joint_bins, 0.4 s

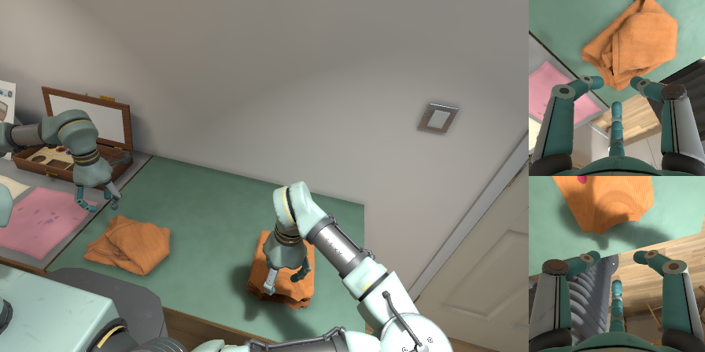R joints 125 73 -107 127 -113 121 -32, 345 -355 186, 0 0 -100, -71 -70 0, 55, tips 0 -36 147, 31 18 147, -31 18 147. L joints 96 42 -78 115 -121 123 -63, 431 172 171, -1 -6 -100, -9 -99 6, 45, tips 0 31 147, 26 -15 147, -26 -15 147. Torso joints 263. Base. Camera -70 -363 819, 76 13 -63, 25 -96 10

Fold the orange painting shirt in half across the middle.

128 128 128 128 128 128 128 99 128 128 128 128 128 128 128 128 128 124 113 115 120 120 118 110 83 128 128 128 129 127 128 127 127 128 128 128 128 128
